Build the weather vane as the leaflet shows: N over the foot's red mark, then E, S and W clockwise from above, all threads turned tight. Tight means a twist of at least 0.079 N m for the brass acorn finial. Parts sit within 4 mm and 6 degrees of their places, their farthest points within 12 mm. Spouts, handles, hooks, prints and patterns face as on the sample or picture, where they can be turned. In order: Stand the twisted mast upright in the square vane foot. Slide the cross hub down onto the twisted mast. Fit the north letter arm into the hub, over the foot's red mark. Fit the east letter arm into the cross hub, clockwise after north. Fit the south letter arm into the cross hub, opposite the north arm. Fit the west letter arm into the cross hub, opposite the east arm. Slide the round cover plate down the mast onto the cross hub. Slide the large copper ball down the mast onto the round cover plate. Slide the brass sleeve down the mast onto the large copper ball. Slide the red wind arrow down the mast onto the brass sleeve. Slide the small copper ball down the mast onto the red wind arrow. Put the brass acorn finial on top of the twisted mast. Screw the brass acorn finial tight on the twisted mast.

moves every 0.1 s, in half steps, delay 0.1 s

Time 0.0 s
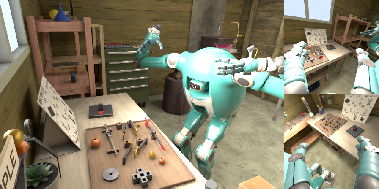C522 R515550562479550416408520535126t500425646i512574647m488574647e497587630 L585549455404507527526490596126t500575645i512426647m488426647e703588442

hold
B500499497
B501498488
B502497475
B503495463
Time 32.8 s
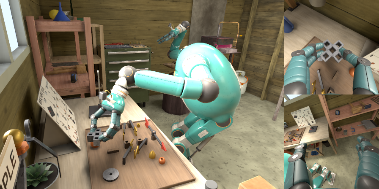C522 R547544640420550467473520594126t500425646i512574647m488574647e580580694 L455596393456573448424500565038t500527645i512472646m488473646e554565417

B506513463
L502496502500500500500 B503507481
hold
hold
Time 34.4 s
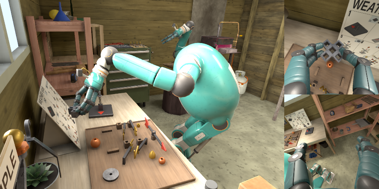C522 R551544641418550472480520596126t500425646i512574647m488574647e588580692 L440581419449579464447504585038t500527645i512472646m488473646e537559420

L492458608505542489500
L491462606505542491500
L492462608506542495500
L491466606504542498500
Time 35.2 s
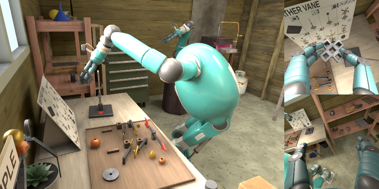C522 R551544641418550472480520596126t500425646i512574647m488574647e588580692 L436567467444583504509502600038t500527645i512472646m488473646e527547426

L491474606507542507500
L491478606505542512500
L493480601505540513500
L494484589505536513500
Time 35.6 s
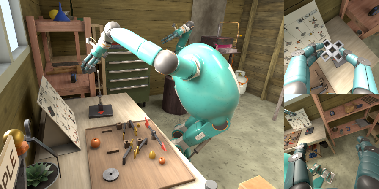C522 R551544641418550472480520596126t500425646i512574647m488574647e588580692 L435562491443578525540500592038t500527645i512472646m488473646e523540431

L494490573505530512500
L497500549503520508500
L499508528503510506500
L499506512502504504500
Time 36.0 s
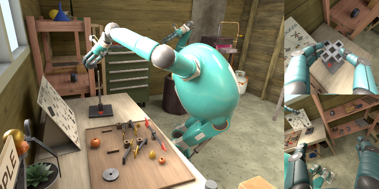C522 R551544641418550472480520596126t500425646i512574647m488574647e588580692 L434562503443574536554501584038t500527645i512472646m488473646e521537433

hold
hold
L508498497
L515498494500500502500
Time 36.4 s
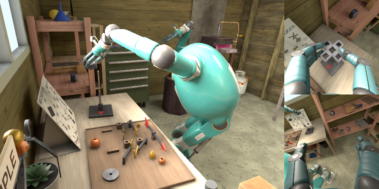C522 R551544641418550472480520596126t500425646i512574647m488574647e588580692 L434562503442573537554501584038t500527645i512472646m488473646e521538433

L527498493500498504500
L535500492500498504500
L535504492500498504500
L529508493502498504500
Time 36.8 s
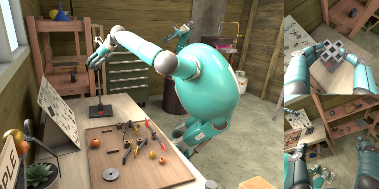C522 R551544641418550472480520596126t500425646i512574647m488574647e588580692 L441563501440571536553502585037t500527645i512472646m488473646e525544428

L520514496e517516486
L508522499500500500500
L502530500
L500534500
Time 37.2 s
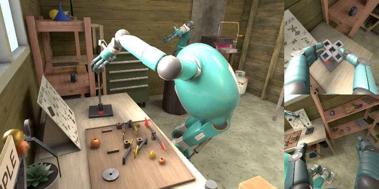C522 R551544641418550472480520596126t500425646i512574647m488574647e588580692 L443568501439570536553502585037t500527645i512472646m488473646e527547426

L502546498
L502558500
L500566500
L500568500
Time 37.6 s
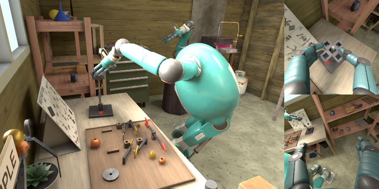C522 R551544641418550472480520596126t500425646i512574647m488574647e588580692 L443580501439570536553502585037t500527645i512472646m488473646e529550425

L500566500
L502560500
L502546500
L502528500
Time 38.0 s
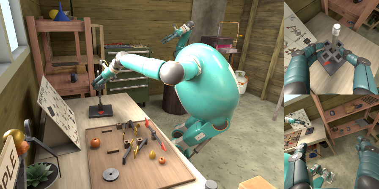C522 R551544641418550472480520596126t500425646i512574647m488574647e588580692 L443593501439570537553502585037t500527645i512472646m488473646e529551424

L500512500
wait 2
L502498500
hold
L500502500
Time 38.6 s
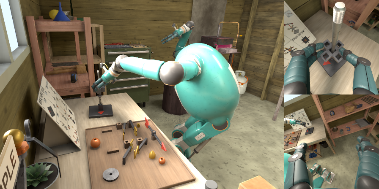C522 R551544641418550472480520596126t500425646i512574647m488574647e588580692 L443595501439570536553502585037t500527645i512472646m488473646e529551424

L500506500
L500510500498500502500
L500510500
L500510500
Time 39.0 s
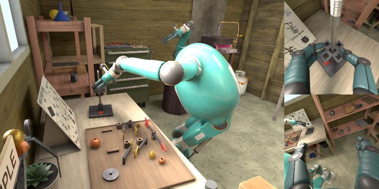C522 R551544641418550472480520596126t500425646i512574647m488574647e588580692 L444597501439570536553503585037t500527645i512472646m488473646e529551424

L498508500
L498510500
L500510500
L500508500
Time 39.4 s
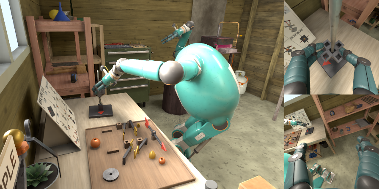C522 R551544641418550472480520596126t500425646i512574647m488574647e588580692 L443599501439570536553503585037t500527645i512472646m488473646e529551424

L500508500
L500508500
L500508500500498500500
L500508500
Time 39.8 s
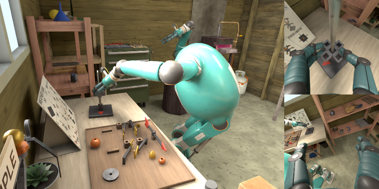C522 R551544641418550472480520596126t500425646i512574647m488574647e588580692 L443601501438570536552503585037t500527645i512472646m488473646e529551425

L500512500
L500516500t500482495i500517496
L500500500500500500500
hold
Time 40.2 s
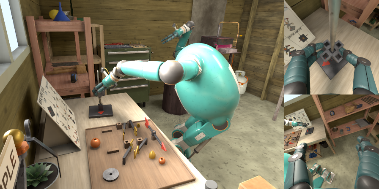C522 R551544641418550472480520596126t500425646i512574647m488574647e588580692 L443601501438570536552503585037t500527645i512472646m488473646e529551425

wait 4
L500498500
hold
hold
hold
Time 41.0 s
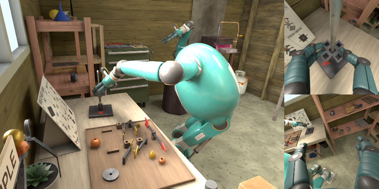C522 R551544641418550472480520596126t500425646i512574647m488574647e588580692 L443601501438570536552503585037t500527645i512472646m488474646e529551425

Lt500483495i500516496m500515496
L500500500t500492498i500508498m500507498
Lt500501500i500499500m500499500
Lt500502500i500498500m500498500
Lt500503500i500497500m500497500
Lt500504500i500496500m500497500
Lt500508500i500493500m500493500
Lt500508500
Lt500505500i500497500
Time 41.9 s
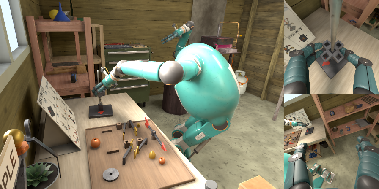C522 R551544641418550472480520596126t500425646i512574647m488574647e588580692 L443601501438570536552503585050t500534645i512466646m488468647e529551424

hold
hold
hold
L500482500t500495500i500505500m500505500
L500460500498500498500t500488500i500512500m500512500
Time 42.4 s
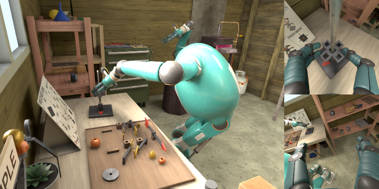C522 R551544641418550472480520596126t500425646i512574647m488574647e588580692 L443599501438570536552503585054t500536645i512465646m488465647e529551424

L500436500i500512500m500512500
L500416500500500500500t500488500i500512500m500512500
L500396500t500499500i500501500m500502500
L502384500t500492498i500506498m500506498
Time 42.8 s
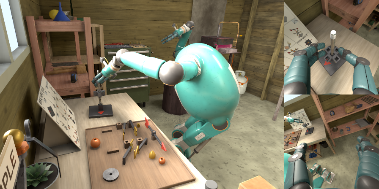C522 R551544641418550472480520596126t500425646i512574647m488574647e588580692 L443582501438570535552503585029t500524645i512477647m488478647e528551425

L505390493496494498500t500495500i500505500m500505500
L512408485492486499500t500496500i500504500
L528454463487474495500t500498501i500503501
L542494441487462491500t500496499i500503499m500503499
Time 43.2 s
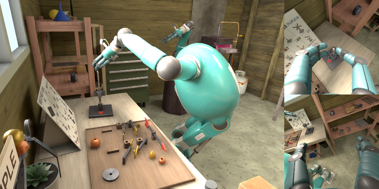C522 R551544641418550472480520596126t500425646i512574647m488574647e588580692 L447563497436573524543508590021t500519645i512481646m488482647e526547426

L551518430489454491500t500488496i500509497m500508497
L552524426491454491500t500500501i500501500m500499500
L554528424495454492500m500498501e526532481
L554532422499454492500e534534478
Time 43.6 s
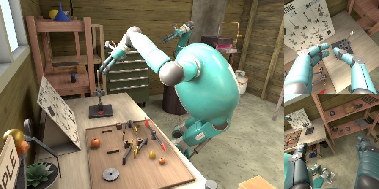C522 R551544641418550472480520596126t500425646i512574647m488574647e588580692 L458568480437577498512511599014t500516645i512485646m488484646e531553423

L555534418503454492500t500503501
L555534418505454491500t500501500
L555538418507454491500e554532480
L555538418509454491500e570516478
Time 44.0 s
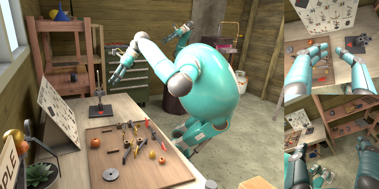C522 R551544641418550472480520596126t500425646i512574647m488574647e588580692 L470575462445581481478508597018t500518646i512483646m488483647e541562418

L557538417511456491500e582504481
L555540418513456491500e593496482
L555542416515456488500e595488488
L553542416517456488500e592482494
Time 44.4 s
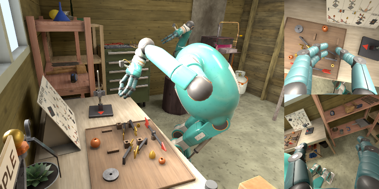C522 R551544641418550472480520596126t500425646i512574647m488574647e587580692 L483584443459587474447501585018t500518646i512483646m488483647e560562415

L552544420519456486500e582476499
L550546420520456484500e569482503
L548550422522458482500e551494505
L547554429522462482500
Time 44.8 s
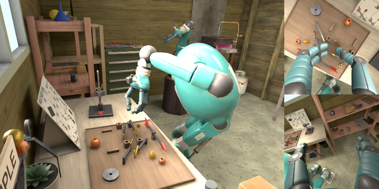C522 R551544641418550472480520596126t500425646i512574647m488574647e588580692 L494595426479595478422497563018t500518646i512483646m488483647e575559415

L538554440520468482500
L527552455518476482500
L515544474513486489500
L507536489508494495500
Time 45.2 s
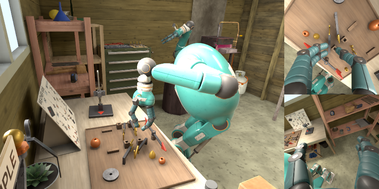C522 R551544641418550472480520596126t500425646i512574647m488574647e588580692 L501606416494599489412500547018t500518646i512483646m488483647e578561416

L504520496502498498500
hold
hold
hold
L500508502
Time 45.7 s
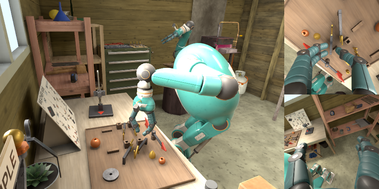C522 R551544641418550472480520596126t500425646i512574647m488574647e588580692 L502609415495599490411500546018t500518646i512483646m488483647e578562416

L500518502
L502528502
L502536502
L502540500
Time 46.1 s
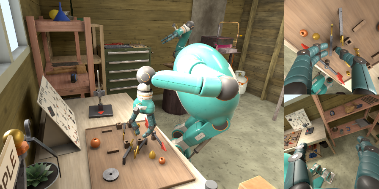C522 R551544641418550472480520596126t500425646i512574647m488574647e588580692 L502613416495599489411500546018t500518646i512483646m488483647e579563416

L500540500
L500538500
L500534500498500500500
L500524500
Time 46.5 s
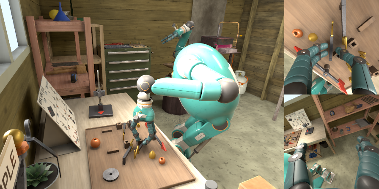C522 R551544641418550472480520596126t500425646i512574647m488574647e588580692 L502622416495599489411500546018t500518646i512483646m488483647e580566416

L500514500
L500508500
L500502500
hold
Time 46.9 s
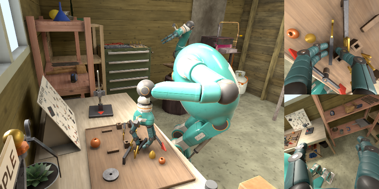C522 R551544641418550472480520596126t500425646i512574647m488574647e588580692 L502625416495599489411500546018t500518646i512483646m488483647e580566416

Lt500495500i500503500m500504500
Li500504500m500505500
Lt500494500
Lt500494500i500504500m500505500
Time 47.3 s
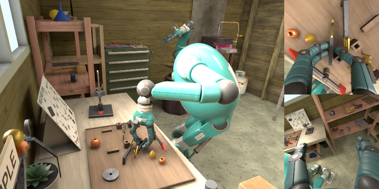C522 R551544641418550472480520596126t500425646i512574647m488574647e588580692 L502625416495599489411500546012t500514646i512486646m488486647e580566416

Lt500494500i500504500m500505500
Lt500499500i500504501m500502500
Lt500495498i500502499m500503499
Lt500487494i500508497m500509496
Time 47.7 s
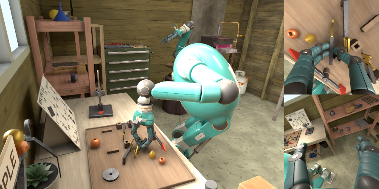C522 R551544641418550472480520596126t500425646i512574647m488574647e588580692 L502624416494599489411500546007t500512647i512488647m488488647e580566416

Lt500479489i500513493m500515493
Lt500478488i500515493m500517492
Li500516493m500518492
Li500516493
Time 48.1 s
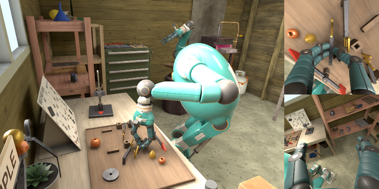C522 R551544641418550472480520596126t500425646i512574647m488574647e588580692 L502625416495599489411500546004t500510645i512488646m488489647e580566416

hold
hold
L500482500
L500464500
L500450502500500502500
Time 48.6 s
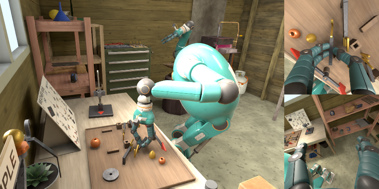C522 R551544641418550472480520596126t500425646i512574647m488574647e588580692 L502621416494599489411500546004t500510645i512488646m488489647e580565416

L499446506499498506500
L486446522496494519500
L470446541493490533500
L454450561494486539500
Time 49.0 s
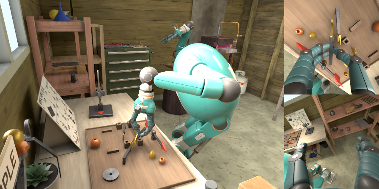C522 R551544641418550472480520596126t500425646i512574647m488574647e588580692 L498609420481597485410489542004t500510645i512488646m488489647e582565416

L442454577494482541500
L433458588498480536500
L428460594501478530500
L426464597504476522500
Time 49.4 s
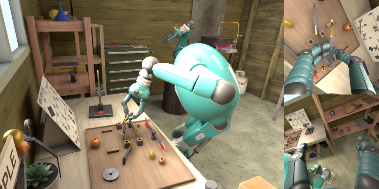C522 R551544641418550472480520596126t500425646i512574647m488574647e588580692 L484599439459589479411466529004t500510645i512488646m488489647e571565415

L424466597508476515500
L422470599509476505500e363432519
L422470599510474497500
L424474599513474487500
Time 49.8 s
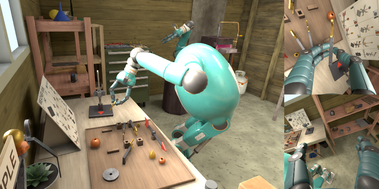C522 R551544641418550472480520596126t500425646i512574647m488574647e588580692 L467593460459588476409460510004t500509645i512488646m488489647e541552419

L424474597514474480500
L426478593511474473500
L431482586510474467500
L443486572510478465500
